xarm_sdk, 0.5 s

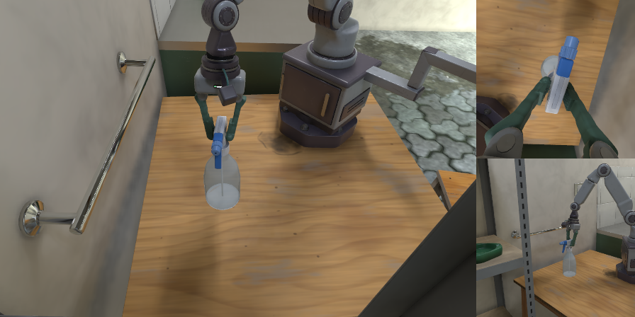R 387 10 950, 13 11 -99, 66 -75 0, 19. Camera 691 369 1353, -49 -50 -71, -72 69 1
arm.set_servo_cartesian([387.2, 10.2, 950.0, 179.9, -9.9, 41.7])
arm.set_gripper_position(165)

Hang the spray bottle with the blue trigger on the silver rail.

arm.set_servo_cartesian([391.2, 8.1, 987.9, 179.8, -10.0, 30.0])
arm.set_gripper_position(81)
